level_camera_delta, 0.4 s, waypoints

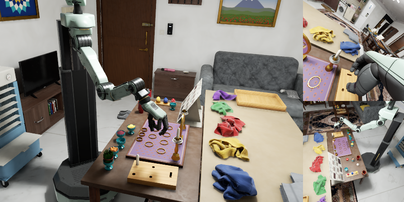R 60 632 1105, 1 100 0, 86 -1 -50, 37, tips 20 28 149, 31 84 150, 8 84 150, -13 49 79. Base. Camera 1642, 2 39 92, 100 -5 0

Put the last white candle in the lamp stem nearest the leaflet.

R401613464500500501500t500500500i500500500m500499500r500500500 B500500500
